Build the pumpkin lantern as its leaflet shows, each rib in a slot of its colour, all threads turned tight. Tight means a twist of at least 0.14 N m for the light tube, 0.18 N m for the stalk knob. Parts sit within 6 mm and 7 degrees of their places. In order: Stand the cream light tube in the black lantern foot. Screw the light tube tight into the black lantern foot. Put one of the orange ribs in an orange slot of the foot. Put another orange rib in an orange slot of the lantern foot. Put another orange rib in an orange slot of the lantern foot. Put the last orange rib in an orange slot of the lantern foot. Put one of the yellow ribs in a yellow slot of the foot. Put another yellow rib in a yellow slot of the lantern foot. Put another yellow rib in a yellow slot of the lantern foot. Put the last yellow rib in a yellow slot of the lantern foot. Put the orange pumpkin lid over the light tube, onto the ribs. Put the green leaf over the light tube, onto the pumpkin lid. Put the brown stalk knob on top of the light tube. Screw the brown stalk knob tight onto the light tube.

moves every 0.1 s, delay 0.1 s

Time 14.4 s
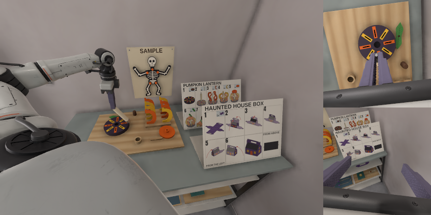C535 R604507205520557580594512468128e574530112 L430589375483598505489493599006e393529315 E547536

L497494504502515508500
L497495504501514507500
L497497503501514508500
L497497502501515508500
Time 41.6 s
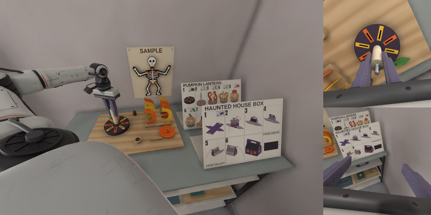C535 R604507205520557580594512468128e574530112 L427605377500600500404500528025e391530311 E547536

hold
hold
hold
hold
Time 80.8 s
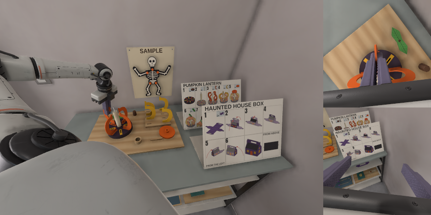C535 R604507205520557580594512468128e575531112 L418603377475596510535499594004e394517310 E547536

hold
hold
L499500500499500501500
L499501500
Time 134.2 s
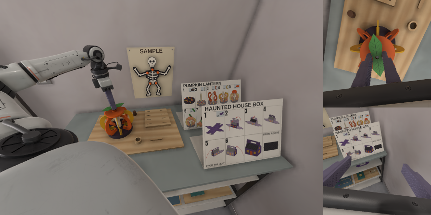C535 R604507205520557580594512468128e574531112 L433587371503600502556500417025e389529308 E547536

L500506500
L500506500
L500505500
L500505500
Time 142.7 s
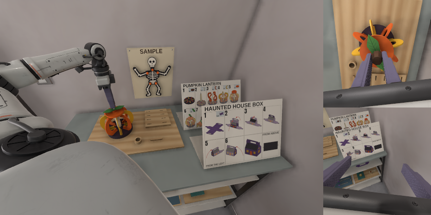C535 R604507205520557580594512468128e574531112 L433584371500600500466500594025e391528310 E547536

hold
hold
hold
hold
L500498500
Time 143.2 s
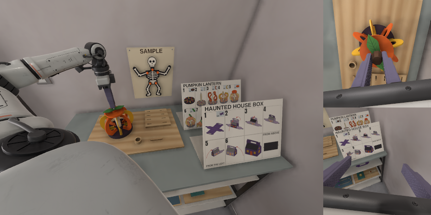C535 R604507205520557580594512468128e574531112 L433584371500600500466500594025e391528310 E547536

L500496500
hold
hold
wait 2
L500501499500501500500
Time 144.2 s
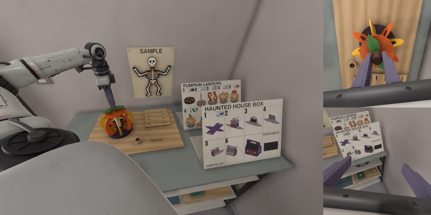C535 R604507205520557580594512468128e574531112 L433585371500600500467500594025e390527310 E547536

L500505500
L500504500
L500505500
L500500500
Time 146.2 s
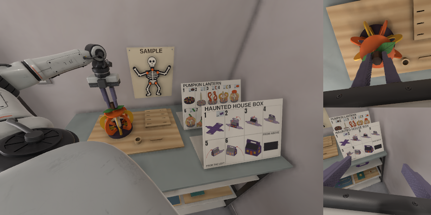C535 R604507205520557580594512468128e575531112 L433585371500600500600500502025e390529310 E547536

L499503500500556500500e500504501
L499503500500556500500
L499503500500556501500
L499502500500556501500
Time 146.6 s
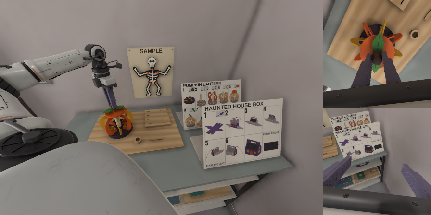C535 R604507205520557580594512468128e575531112 L433585371500600500561500421025e390529310 E547536

L499502500499556500500e500503501
L499502500499556500500
L499502500500556501500
L499502500500556501500
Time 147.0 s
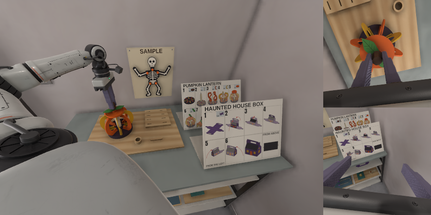C535 R604507205520557580594512468128e574531112 L433586371500600500483500402025e390530310 E547536

L499502500500556500500e500504501
L499502500499556500500
L499502500500556500500
L499502500500556500500
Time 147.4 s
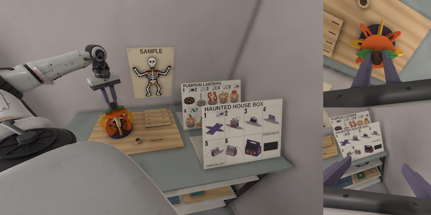C535 R604507205520557580594512468128e574531112 L433586371500600500415500447025e390531310 E547536

L499502500500556501500
L499502500500556500500e501503502
L499502500499552500500
L500501500500533501500
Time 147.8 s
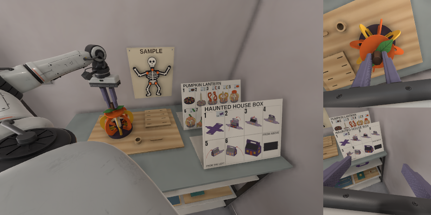C535 R604507205520557580594512468128e574531112 L433586371500600500403500524025e390532311 E547536

L499501500500512500500
hold
hold
L500501500500500501513
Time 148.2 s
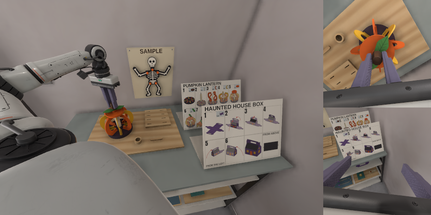C535 R604507205520557580594512468128e574531112 L433586371500600500406500534025e390532311 E547536

hold
hold
L499501500500500500500
hold
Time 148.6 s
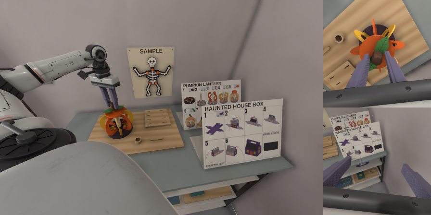C535 R604507205520557580594512468128e574531112 L433586371500600500406500534038e390532311 E547536

hold
L500500500500496500500
L500500500500477500500
L500500500500456500500
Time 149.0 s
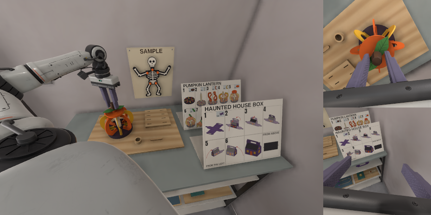C535 R604507205520557580594512468128e574531112 L433586371500600500402500521038e390531311 E547536

L500500500500446500500e500500500
L500500500500443500500
L500500500500443500500
L500500500500444500500e500499500
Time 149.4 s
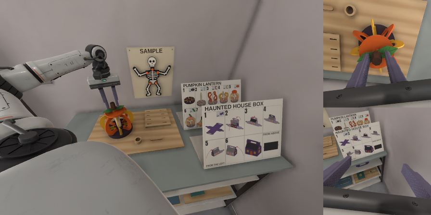C535 R604507205520557580594512468128e575531112 L433586371500600500419500442038e390531310 E547536

L500500500500444500500
L500500500500444500500
L500500500500443500500e500500500
L500500500501443500500
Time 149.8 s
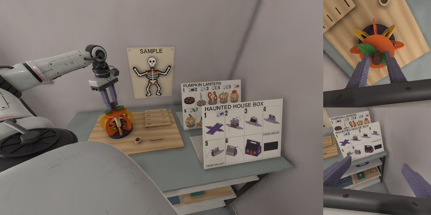C535 R604507205520557580594512468128e574531112 L433586371500600499479499402038e390530310 E547536

L500500500501444500500
L500500500500444500500e500500500
L501500500500444500500
L501500500500444500500
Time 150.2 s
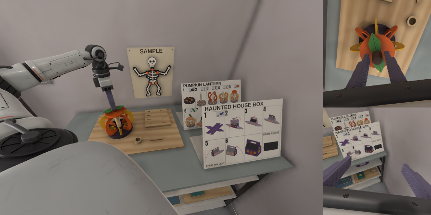C535 R604507205520557580594512468128e575531112 L433586371500600500567500426038e390530310 E547536

L500500500500443500500
L499500500500443500500e500500500
L500500500500444500500
L500500500500444500500
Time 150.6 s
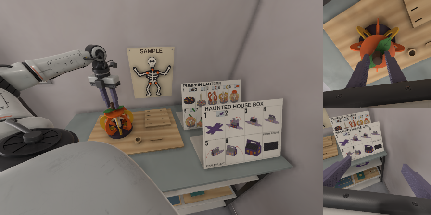C535 R604507205520557580594512468128e575531112 L433586371500600500600500502038e390529310 E547536

L500500500500443501500
L500500500500443501500e500500500
L500501500500444500500
L500500500501444500500
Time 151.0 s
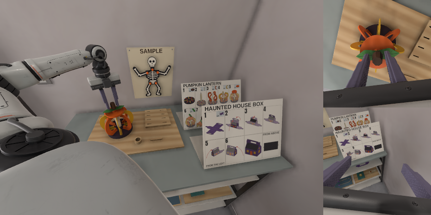C535 R604507205520557580594512468128e575531112 L433586371500600500565500576038e390528310 E547536

L500500500500444500500
L500500500500444500500e500500500
L500500500500443500500
L500500500500447500462
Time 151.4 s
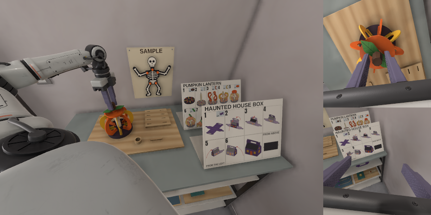C535 R604507205520557580594512468128e575531112 L433586371500600500486500599038e390527310 E547536

L500500500500467500500
hold
hold
L500500500500500500500
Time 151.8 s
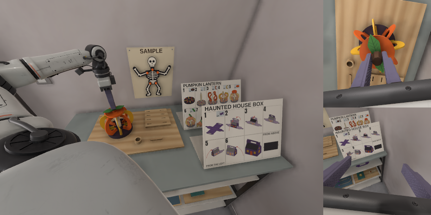C535 R604507205520557580594512468128e575531112 L433586371500600500458500591025e390526309 E547536

hold
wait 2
L500501500500524500500
L500501500500547500500e500506502
L500501500500555500500
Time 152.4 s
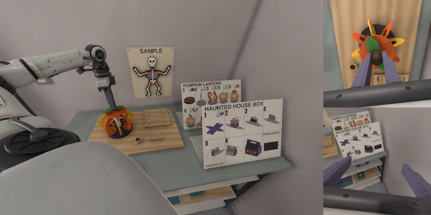C535 R604507205520557580594512468128e575531112 L433586371500600500481500598025e390526310 E547536

L500501500500556500500
L500501500500557500500
L500501500500557500500
L500501500500557500500e500504501
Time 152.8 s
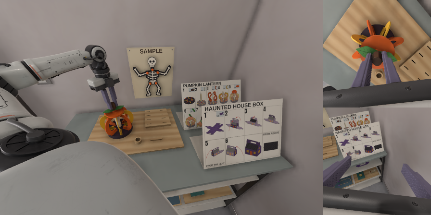C535 R604507205520557580594512468128e574531112 L433586371500600500560500580025e390528310 E547536

L500501500500556500500
L500501500500556500500
L499501500500557500500
L499501500500557500500
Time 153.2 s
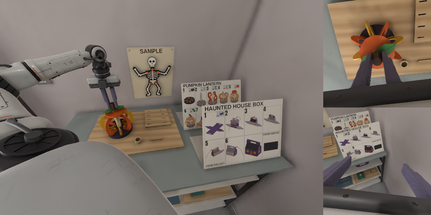C535 R604507205520557580594512468128e574531112 L433586371500600500600500497025e390529310 E547536

L499501499500556501500e500504501
L499501499500556501500
L499501500500557500500
L499501500500557500500
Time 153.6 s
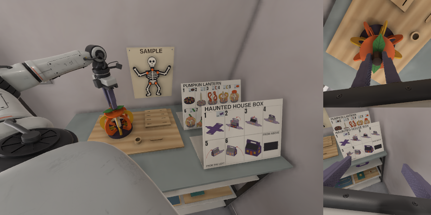C535 R604507205520557580594512468128e574531112 L433586371500600500572500430025e390530310 E547536

L499501500500556501500e500504501
L499501500500556501500
L499501500500556500500
L499501500500557500500
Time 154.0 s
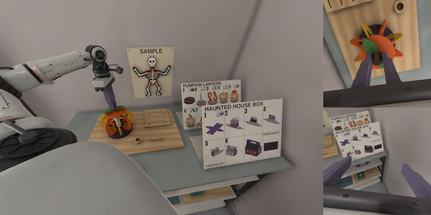C535 R604507205520557580594512468128e574531112 L433586371500600500485500401025e390531310 E547536

L499501500500557500500
L499501500500556500500e500504501
L499501500500556500500
L499501500500557501500
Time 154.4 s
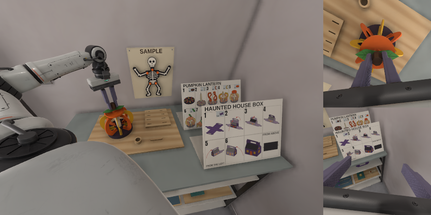C535 R604507205520557580594512468128e574531112 L433587371500600500416500446025e390532310 E547536

L499501500500557500500
L499501500500556500500
L499501500500552501500e501503502
L499501501500533500500
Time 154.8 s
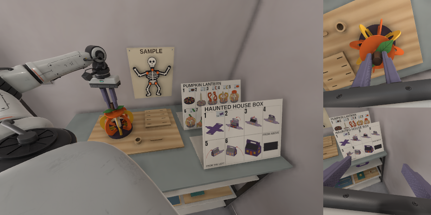C535 R604507205520557580594512468128e574531112 L433587371500600500403500524025e390532310 E547536

L499501501500512500500
hold
hold
L500501500500500500513
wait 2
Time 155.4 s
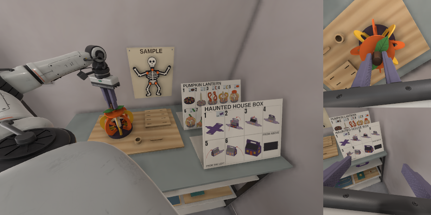C535 R604507205520557580594512468128e574531112 L433586371500600500406500535025e390532310 E547536

hold
hold
hold
L500500500500496500500
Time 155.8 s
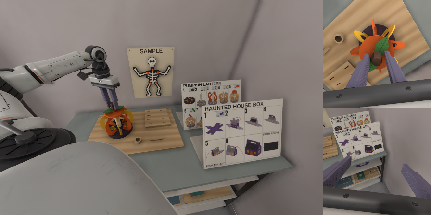C535 R604507205520557580594512468128e574531112 L433587371500600500406500535038e390532310 E547536

L500499501500476500500
L500499501500455500500
L500499500500446500500
L500500499500444500500e500501500
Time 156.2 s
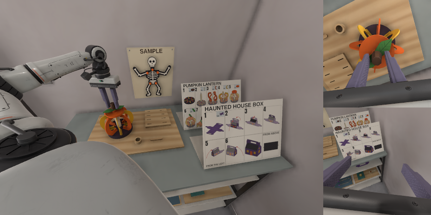C535 R604507205520557580594512468128e574531112 L433587371500600500400500491038e390531310 E547536

L500500500500443500500
L500500500500444500500
L500500500500444500500
L500500500500443500500e500499500
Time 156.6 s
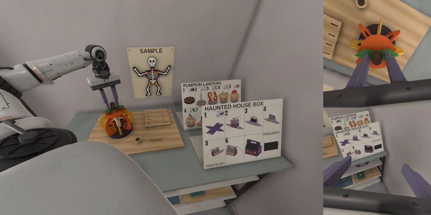C535 R604507205520557580594512468128e575531112 L433586371500600500432500426038e390531310 E547536

L500500500500443500500
L500500500500444500500
L500500500500444500500e500499500
L501500500501444500500
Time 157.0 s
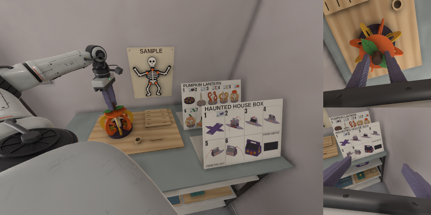C535 R604507205520557580594512468128e574531112 L433586371500600499521500402038e390530310 E547536

L501500500501444500500
L500500500500443500500e500500500
L500500500500443500500
L500500500500444500500
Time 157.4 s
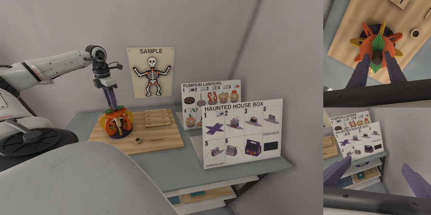C535 R604507205520557580594512468128e574531112 L433586371500600500587500451038e390530310 E547536

L500500500500444500500e500499500
L500500500500444500500
L500500500500444500500
L499500500500443500500e501499501
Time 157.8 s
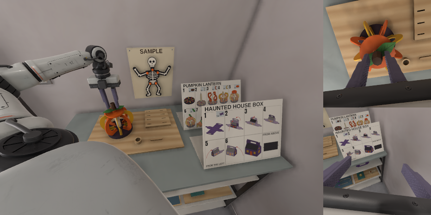C535 R604507205520557580594512468128e574531112 L433587371500600500595500532038e390529310 E547536

L500500500500443500500
L500500500500444501500
L500500500500444501500
L500500500500444500500e500500500
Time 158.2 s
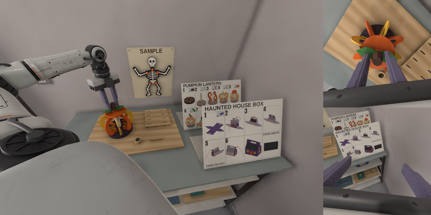C535 R604507205520557580594512468128e575531112 L433586371499600500538501592038e390527310 E547536

L500500500500443500500
L500500500500447500462
L500500500500467500500
hold
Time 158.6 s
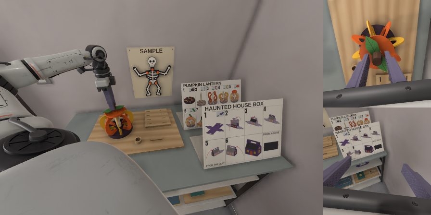C535 R604507205520557580594512468128e575531112 L433586371500600500462500593038e390527310 E547536

hold
L500500500500500500500
hold
hold
hold
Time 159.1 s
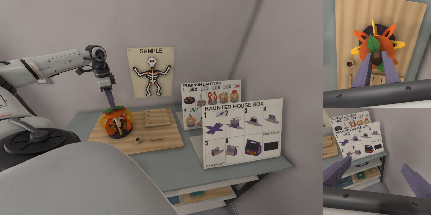C535 R604507205520557580594512468128e575531112 L433586371500600500458500591025e390526310 E547536

L500501500500523500500
L500501500500547500500e499504500
L500502500500556500500
L500502500500556500500
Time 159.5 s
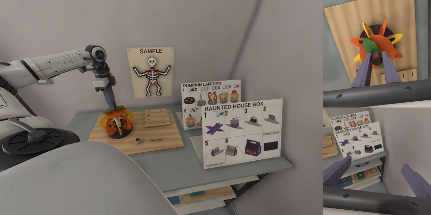C535 R604507205520557580594512468128e574531112 L433587371500600500512500599025e390528310 E547536

L500502500500556500500
L500502500500557500500e500504501
L500502500500557500500
L500501500500557500500
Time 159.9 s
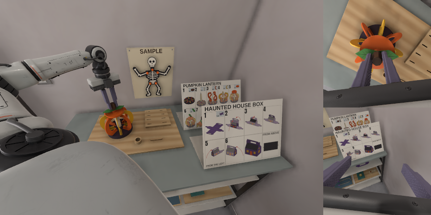C535 R604507205520557580594512468128e574531112 L433586371500600500582500557025e390529310 E547536

L500501500500557500500
L500502500499556500500e500504501
L499502499499556500500
L499502499500557500500
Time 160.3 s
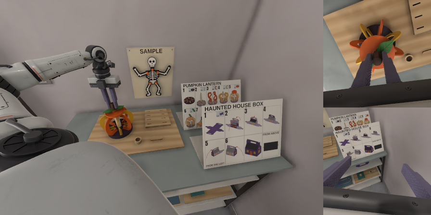C535 R604507205520557580594512468128e574531112 L433586371500600500599500487025e390529310 E547536

L499502500500557500500
L499502500499556500500e500504501
L499502500499556500500
L499502500500557500500
